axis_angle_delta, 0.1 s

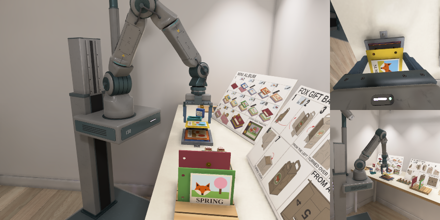R 425 115 70, 4 -10 -99, 91 41 -1, 99. Base. Camera 791 -773 370, -50 83 -26, 86 52 0

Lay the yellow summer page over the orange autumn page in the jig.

position: 0.0 0.0 -0.8; rotation: 0.77 0.37 0.52 0.2; gripper: 9.0
base: 0.0 0.0 0.0
